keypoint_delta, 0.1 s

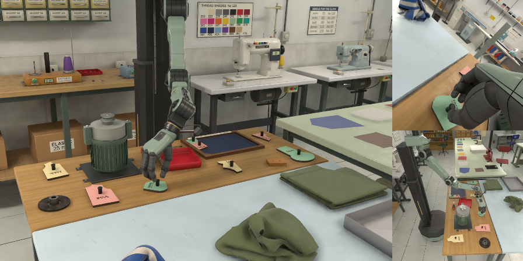R -127 627 1330, -5 100 -5, -75 -7 -66, 26, tips 19 34 149, 31 78 150, 8 79 150, -13 49 80. Base. Camera 679, 1 32 95, 100 -2 0

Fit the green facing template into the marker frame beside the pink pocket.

R500517500497500497503501503t500500500m500500500r500500499
